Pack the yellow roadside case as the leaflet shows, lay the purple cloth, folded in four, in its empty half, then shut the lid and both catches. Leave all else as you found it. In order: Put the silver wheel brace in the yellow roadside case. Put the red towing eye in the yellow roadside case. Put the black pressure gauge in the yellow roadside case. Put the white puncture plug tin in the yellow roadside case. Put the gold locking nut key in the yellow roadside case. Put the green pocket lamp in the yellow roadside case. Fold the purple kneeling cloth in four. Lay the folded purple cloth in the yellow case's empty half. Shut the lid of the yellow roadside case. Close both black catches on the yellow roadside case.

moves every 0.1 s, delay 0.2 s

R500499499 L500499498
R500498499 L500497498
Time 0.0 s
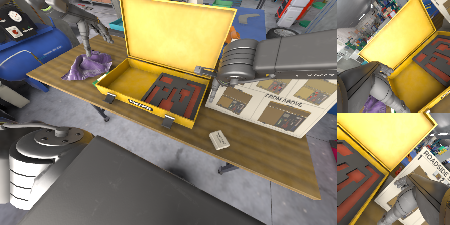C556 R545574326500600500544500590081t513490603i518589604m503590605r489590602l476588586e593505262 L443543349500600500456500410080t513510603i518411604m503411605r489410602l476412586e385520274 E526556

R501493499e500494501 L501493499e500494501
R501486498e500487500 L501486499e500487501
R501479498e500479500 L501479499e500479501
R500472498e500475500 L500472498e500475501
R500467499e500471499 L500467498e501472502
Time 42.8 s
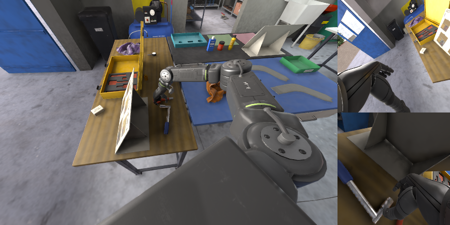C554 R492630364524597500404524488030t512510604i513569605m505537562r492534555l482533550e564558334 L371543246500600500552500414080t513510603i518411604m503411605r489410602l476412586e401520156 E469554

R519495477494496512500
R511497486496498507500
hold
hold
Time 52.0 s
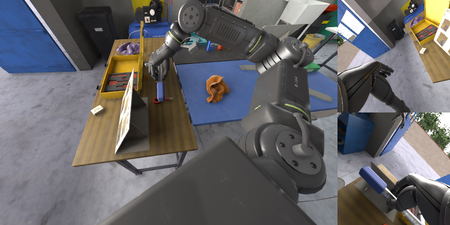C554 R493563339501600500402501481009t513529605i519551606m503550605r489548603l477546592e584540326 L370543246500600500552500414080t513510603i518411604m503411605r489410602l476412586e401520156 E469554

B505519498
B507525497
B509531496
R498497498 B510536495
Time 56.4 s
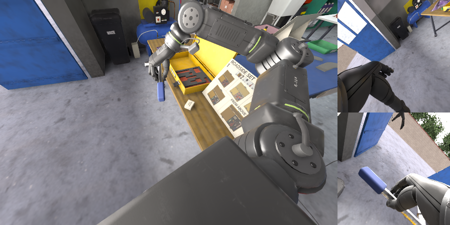C554 R493564339500600500402500481009t513528605i519550606m504549605r489547603l477545592e583540326 L370543246500600500552500414080t513510603i518411604m503411605r489410602l476412586e400520156 E469554

B555506492
B551505493
B545504494
B538504495
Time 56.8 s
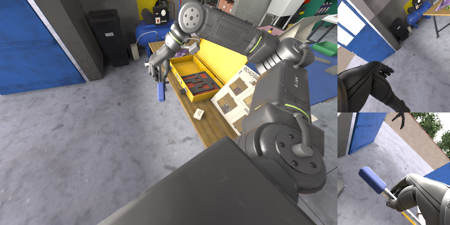C554 R493564338500600500402500481009t513528605i519550606m504549605r489547603l477545592e584540325 L371543246500600500552500414080t513510603i518411604m503411605r489410602l476412586e402520155 E469554

B530504496
B522503497
B513501498
Rt499514495i498491497l501499499
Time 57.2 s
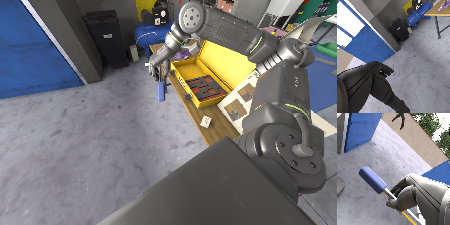C554 R494564338500600500402500481009t512528605i519550606m504549605r489547603l477545592e585540325 L371543246500600500552500414080t513510603i518411604m503411605r489410602l476412586e402520155 E469554

hold
hold
hold
Ri500490496l499501500
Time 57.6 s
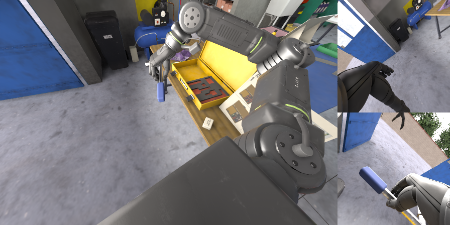C554 R494563338500600500402500481009t513529605i517551606m504549605r489547603l478545591e585540325 L371543246500600500552500414080t513510603i518411604m503411605r489410602l476412586e402520155 E469554

hold
hold
hold
R508500501500503500500
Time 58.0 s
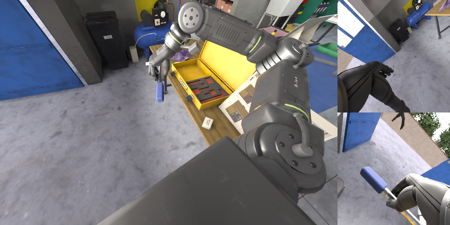C554 R493564339500600500402500481009t513529605i517551606m504549605r489547603l477545591e584540326 L370543246500600500552500414080t513510603i518411604m503411605r489410602l476412586e401520156 E469554

R515506506500506500500
R527516514499511500500
R538524520499515501500
R550532526499520501500
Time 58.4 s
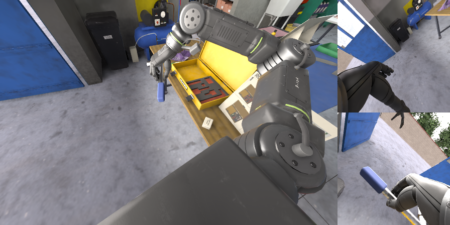C554 R495565340500600500401500483009t513529605i517551606m504549605r489547603l477546591e586540325 L371543246500600500552500414080t513510603i518411604m503411605r489410602l476412586e401520156 E469554

R559538531499524500500
R564542533498526500500
R566543534498527500500
R566543534499527500500t498513496i500490497
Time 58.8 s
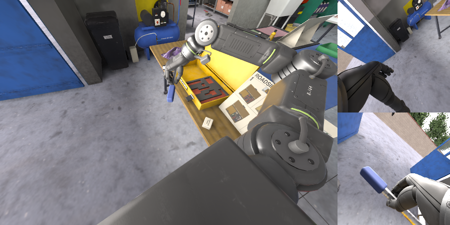C554 R509575347499600498400499503009t513529605i517551606m504549605r489547603l477546591e597544316 L370543246500600500552500414080t513510603i518411604m503411605r489410602l476412586e401520156 E469554

R566543534499527500500
R566543535499527500500
R566543535499527500500
R566543535499527500500
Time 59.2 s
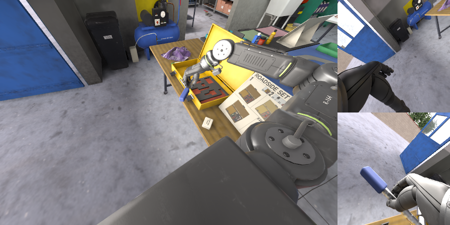C554 R530590359498600495406500533009t513529605i517551606m504549605r489547603l477546591e607546304 L370543246500600500552500414080t513510603i518411604m503411605r489410602l476412586e401520156 E469554

R565542535499527500500
R565542535500528500500
R565542534500527500500
R562540532500526501500
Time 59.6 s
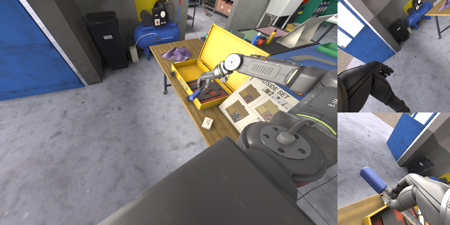C554 R551606371496600494420500560009t512528605i517551606m504549605r489547603l477546591e610545299 L370543246500600500552500414080t513510603i518411604m503411605r489410602l476412586e400520156 E469554

R556537529500524501500
R543533523500519500500
R529530516500513500500
R515527508
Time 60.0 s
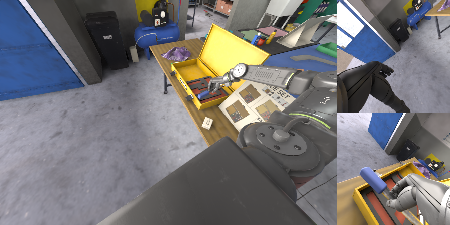C554 R571620382493600494441501580009t512528605i517551606m504549605r489547603l477546591e608547301 L370543246500600500552500414080t513510603i518411604m503411605r489410602l476412586e400520156 E469554

R506522503
R501514500501501499500
hold
R499499499
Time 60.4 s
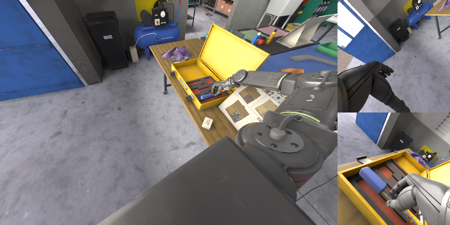C554 R579631386492600494450501587009t512528605i517551606m504549605r489547603l477546591e605550306 L370543246500600500552500414080t513510603i518411604m503411605r489410602l476412586e400520156 E469554

hold
hold
R500498496503502501500
R502502494504504502500
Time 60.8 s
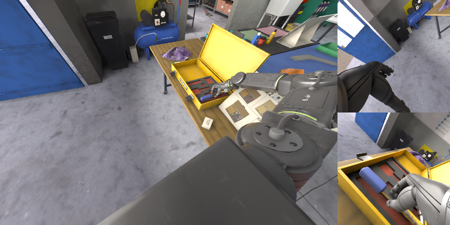C554 R579633386493600494450501587009t512528605i517551606m504549605r489547603l477546591e605550307 L370543246500600500552500414080t513510603i518411604m503411605r489410602l476412586e400520156 E469554

R503505494504504501500
R502506496
R500504500
R498501502
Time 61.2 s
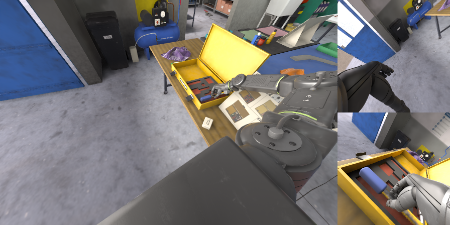C554 R580635385491600497453498588009t512528605i517551606m504549605r489547603l477546591e605550306 L370543246500600500552500414080t513510603i518411604m503411605r489410602l476412586e400520156 E469554

R498498502
R499500500t499511497i500493498m500498499r501497498
R500500499t500504499i500498499m500499499r500499499
Rt500499500i500501500m500501500r500501500
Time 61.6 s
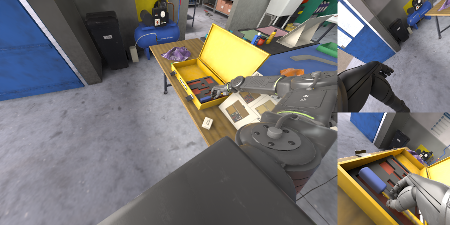C554 R579637386492600498454498589009t512528605i517550606m504549605r489547603l477546591e604551307 L370543246500600500552500414080t513510603i518411604m503411605r489410602l476412586e400520156 E469554

Rt500499500i500501500m500501500l500501500
Rt500499500i500502500m500502500r500501500l500503500
Rt500499500i500503500m500503500r500502500l500504500
Rt500495499i500505500m500505500r500507500l500506500
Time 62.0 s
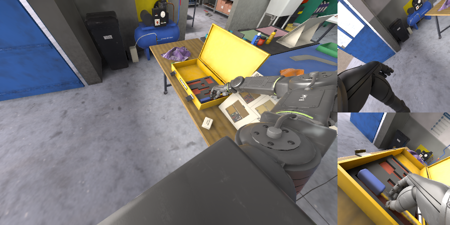C554 R579637386491600499454497589013t512526606i517552606m504550605r489548603l477546591e604551307 L370543246500600500552500414080t513510603i518411604m503411605r489410602l476412586e400520156 E469554

Rt500496499i500503499r500507499l500508500
Rt500498499m500502500l500507500
Ri500499500
Rt501501500
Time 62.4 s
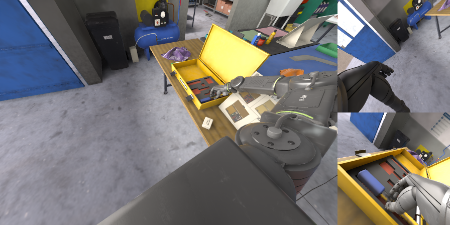C554 R579637386492600499454497589020t512523605i517556606m503555605r489554603l477553591e604551308 L370543246500600500552500414080t513510603i518411604m503411605r489410602l476412586e400520157 E469554

hold
hold
hold
R501493497
R502486496
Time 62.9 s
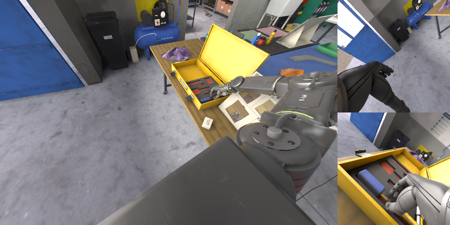C554 R579637386492600499454497589020t513523605i517555606m503555605r489556602l477557591e604551308 L370543246500600500552500414080t513510603i518411604m503411605r489410602l476412586e400520157 E469554

R500473495
R496462496
R479457494500502499500
R462456491500504498500
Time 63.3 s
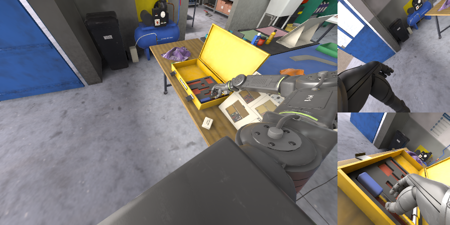C554 R579632385492600499454497589020t513523605i517555606m503555605r489556602l477557591e606550305 L370543246500600500552500414080t513510603i518411604m503411605r489410602l476412586e400520156 E469554

R445458489500505498500
R436460488501507497500
R431461487501507497500
R430462487501508497500
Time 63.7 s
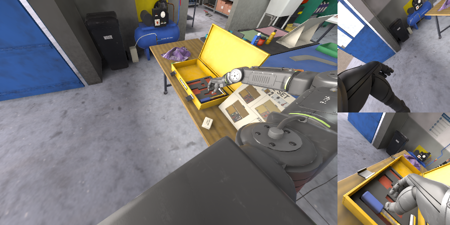C554 R567619383494600498457499590020t513523605i517555606m503555605r489556602l477557591e609546301 L370543246500600500552500414080t513510603i518411604m503411605r489410602l476412586e400520157 E469554

R430462487501508497500
R431463487501508498500
R437466488501507498500
R445470489501506498500
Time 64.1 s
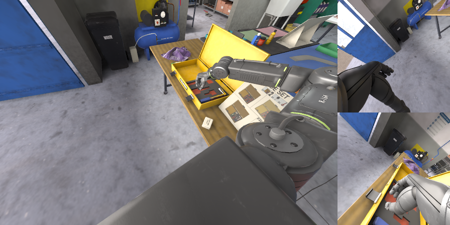C554 R544607379498600499464500593020t513523605i517555606m503555605r489556602l477557591e607546304 L370543246500600500552500414080t513510603i518411604m503411605r489410602l476412586e401520157 E469554

R457477491501505498500
R469483493
R483490495500502500500
hold
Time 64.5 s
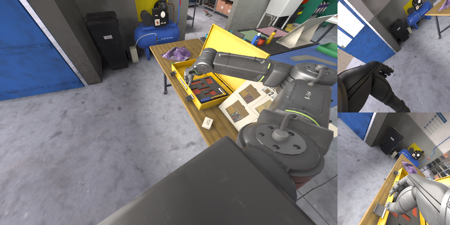C554 R527598376500600500471500596020t513523605i517555606m503555605r489556602l477557591e600549313 L370543246500600500552500414080t513510603i518411604m503411605r489410602l476412586e401520156 E469554

hold
R500499499
hold
hold
B498499501
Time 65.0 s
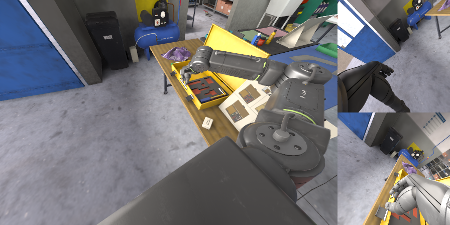C554 R524596375500600500472500596020t513523605i517555606m503555605r489556602l477557591e597550316 L370543246500600500552500414080t513510603i518411604m503411605r489410602l476412586e401520156 E469554

B493497505
B485493510
R503499498500500500500 B477489516
B469485522
R503499498 B462482527
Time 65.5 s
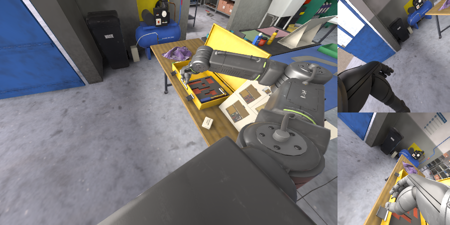C554 R524596374500600500472500596020t513523605i517555606m503555605r489556602l477557591e599550315 L371544246501600500552500414080t513510603i518411604m503411605r489410602l476412586e402520155 E469554

B456479531
B451477534
B447474538
B443472541
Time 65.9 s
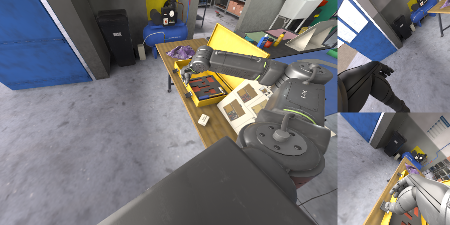C554 R524596375500600500472500596020t513523605i517555606m503555605r489556602l477557591e598550316 L371543246500600500552500414080t513510603i518411604m503411605r489410602l476412586e402520156 E469554

B439470543
B437469544
B436468545
B437468545
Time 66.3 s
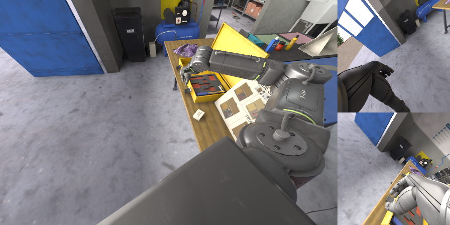C554 R524596375500600500472500596020t513523605i517555606m503555605r489556602l477557591e598550316 L371543246500600500552500414080t513510603i518411604m503411605r489410602l476412586e402520156 E469554

B438469545
B440470543
B442471541
B446473538
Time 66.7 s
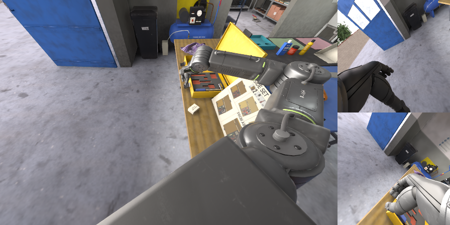C554 R524596375500600500472500596020t513523605i517555606m503555605r489556602l477557591e597550317 L370543247500600500552500414080t513510603i518411604m503411605r489410602l476412586e400520157 E469554

B451476535
B456479531
B462482526
B470486521
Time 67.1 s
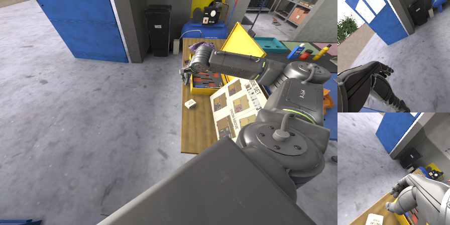C554 R523596375500600500472500596020t513523605i517555606m503555605r489556602l477557591e596550317 L370543247500600500552500414080t513510603i518411604m503411605r489410602l476412586e400521157 E469554

B477489516
B485493511
B492497506
L498501501 B495497503
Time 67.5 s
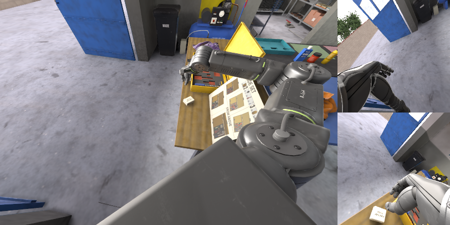C554 R523596375500600500472500596020t513523605i517555606m503555605r489556602l477557591e596550317 L370543247500600500552500414080t513510603i518411604m503411605r489410602l476412586e400521157 E469554

B491493505
B483487510
B474481515
B466475519
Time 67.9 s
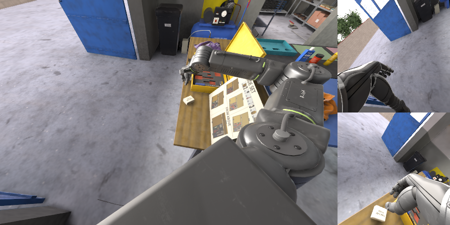C554 R524596375501600500472500596020t513523605i517555606m503555605r489556602l477557591e598550316 L370544246501600500552500414080t513510603i518411604m503411605r489410602l476412586e402520156 E469554

B460469522
B455465525
B451462528
B448460530
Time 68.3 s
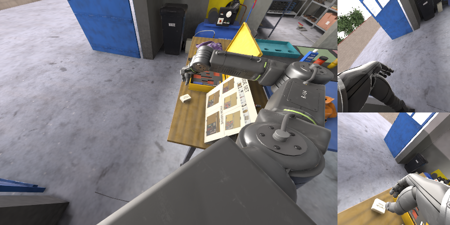C554 R524595375500600500472500596020t513523605i517555606m503555605r489556602l477557591e598550316 L371543246500600500552500414080t513510603i518411604m503411605r489410602l476412586e402520156 E469554

B446458531
B445458531
B446459530
R501500500 B449461529
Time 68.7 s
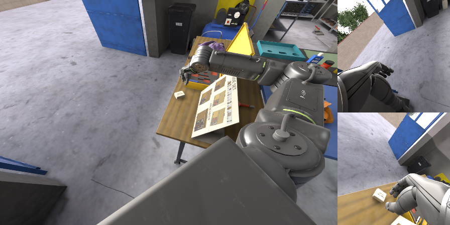C554 R524596375500600500472500596020t513523605i517555606m503555605r489556602l477557591e598550316 L370543246500600500552500414080t513510603i518411604m503411605r489410602l476412586e401520156 E469554

B453463527
B458467525
B463472521
B470478517
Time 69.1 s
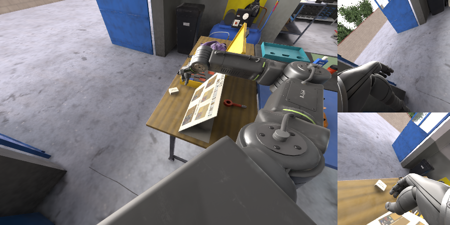C554 R523596375500600500472500596020t513523605i517555606m503555605r489556602l477557591e596550317 L370543247500600500552500414080t513510603i518411604m503411605r489410602l476412586e400521157 E469554

B478483512
B486489508
hold
hold
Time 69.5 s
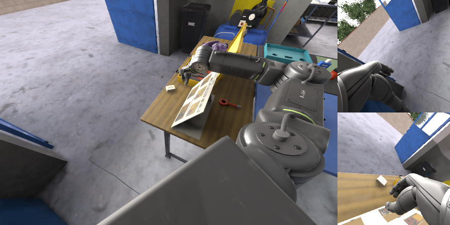C554 R523596375500600500472500596020t513523605i517555606m503555605r489556602l477557591e596550317 L370543247500600500552501414080t513510603i518411604m503411605r489410602l476412586e399521157 E469554

hold
hold
hold
hold
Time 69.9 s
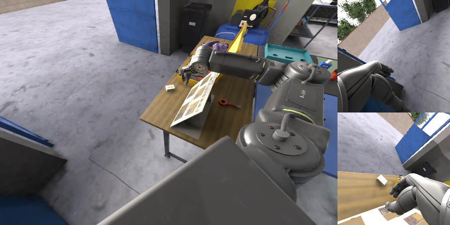C554 R524596375500600500472500596020t513523605i517555606m503555605r489556602l477557591e597550316 L370544246500600500552500414080t513510603i518411604m503411605r489410602l476412586e401520156 E469554

hold
hold
hold
hold
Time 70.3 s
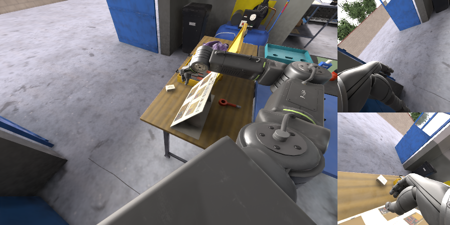C554 R524596375500600500472500596020t513523605i517555606m503555605r489556602l477557591e597550316 L370543246500600500552500414080t513510603i518411604m503411605r489410602l476412586e400520157 E469554

hold
hold
Rt500499500i501502500
Rt499492501i501510501m500506501r501496498l500499500
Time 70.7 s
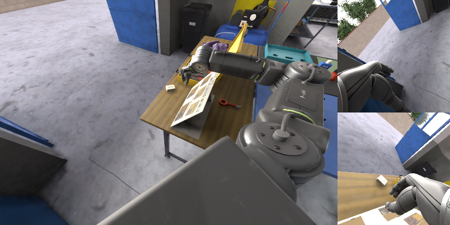C554 R524596375500600500472500596020t513523605i517555606m503555605r489556602l477557591e597550316 L370543246500600500552500414080t513510603i518411604m503411605r489410602l476412586e401520156 E469554

Rt499480501i502522501m500517502r501483487l503489496
Rt500472500i502526500m501527501r502479472l505479484
Rt501475498i501523498m502527499r502484460l505478469
Ri501513497r501494471l503488466
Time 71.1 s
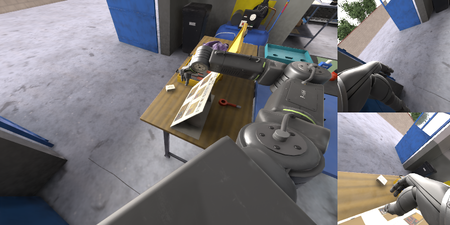C554 R524596375500600500472500596037t512515606i518566607m503562606r490549598l478554590e597550316 L370543246500600500552500414080t513510603i518411604m503411605r489410602l476412586e401520156 E469554

Rr500500484l500497477
hold
Rl500501497
R502495499500498500500t500508501i500495501m500496500r500500499
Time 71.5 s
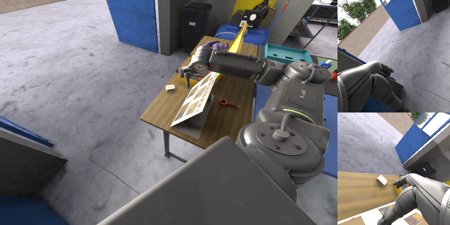C554 R524596375500600500472500596081t513491604i520588605m505589606r492533558l482532553e597550316 L370543246500600500552500414080t513510603i518411604m503411605r489410602l476412586e401520157 E469554

R505487498500494500500i500495501
R511473498500487500500i500496500m500496499
R519457496500479500500i500500499m500496500
R531447495500475500500i500502499m500496500
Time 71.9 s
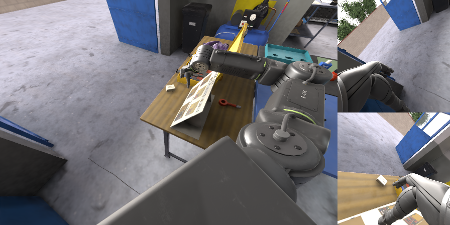C554 R524595375500600500470500595075t513496605i520582606m505586606r492534556l482533550e598550315 L370543246500600500552500414080t513510603i518411604m503411605r489410602l476412586e401520156 E469554

R544444492500473501500i500503498
R559453488500478501500i500504498
R571468485500485501500i500504498
R579482483t500503500i500507498m500498500
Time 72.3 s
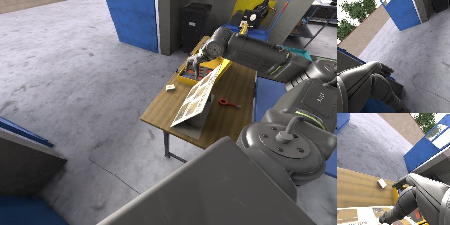C554 R533580374501600500448501585070t513498604i519579607m505582605r492533556l482533550e604545308 L370543246500600500552500414080t513510603i518411604m503411605r489410602l476412586e401520156 E469554

R583492482500497500500t500508501i500504499m500496500r500501498l500500498e526492445
R584497482t500499500i501502498m500499500r500501500l500499500
R584499483i501501499m500501500
R581509487m500502500r500500501l500500501
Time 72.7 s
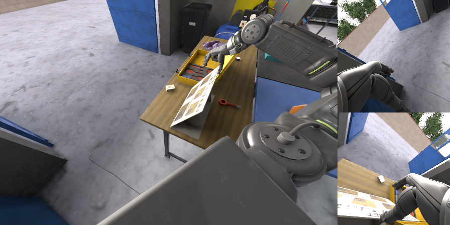C554 R556572369500600500437500577067t513501605i519581607m505579605r492534555l482533550e614541292 L370543246500600500552500414080t513510603i518411604m503411605r489410602l476412586e400520157 E469554

R575524493i500499500
R563542503
R548559512i500499500
R534570520
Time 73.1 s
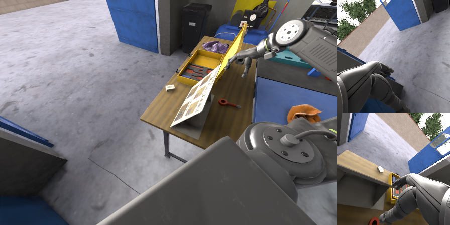C554 R582574365499600500437499577070t513498605i520582606m505580605r492534556l482533550e618541278 L370543247500600500552500414080t513510603i518411604m503411605r489410602l476412586e400521157 E469554

R525576523
R519579525
R512581526
R505579527501502499500
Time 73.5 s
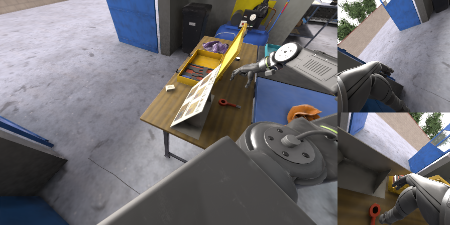C554 R596595370499600500436499577070t513498605i520581606m505580605r492534556l482533550e617543280 L370543247500600500552500414080t513510603i518411604m503411605r489410602l476412586e400521157 E469554

R498575526
R495563523501503498500
R495547517
R496530511
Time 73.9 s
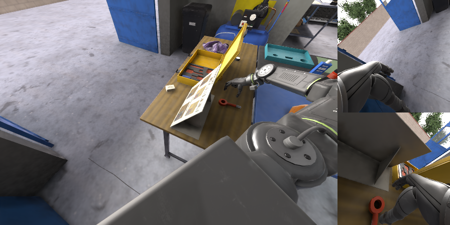C554 R599621378498600500437499578070t513498605i520581606m505580605r492534556l482533550e612548294 L370543247500600500552500414080t513510603i518411604m503411605r489410602l476412586e400520157 E469554

R497516505500501499500
hold
hold
hold
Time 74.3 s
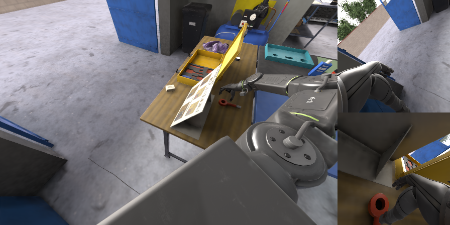C554 R598633383500600500439500579070t513498605i520581606m505580605r492534556l482533550e607550304 L370543246500600500552500414080t513510603i518411604m503411605r489410602l476412586e400520156 E469554

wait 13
Re500500500
Re500500500
Re500500500
Re500500500
Re500500500
Re500500500
Re500500500
Re500500500
Re500500500
Re500500500
R500502498e499500501
R501507496500501500500e499500501
R501514494e497502503
